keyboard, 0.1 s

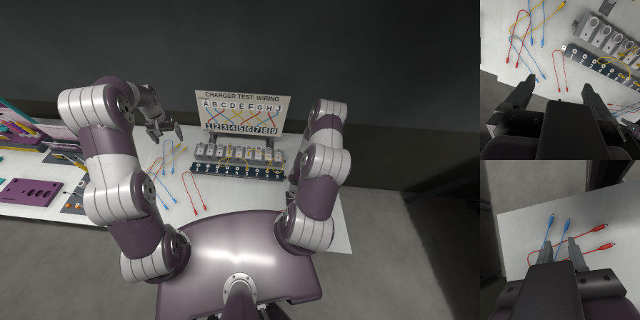R 271 798 194, 16 87 -46, -98 21 5, 32. L -317 571 464, 0 100 0, 99 0 15, 94. Base. Camera 906, 0 85 53, 100 0 0

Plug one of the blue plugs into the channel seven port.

R> d10 f4 s14 e6 j3
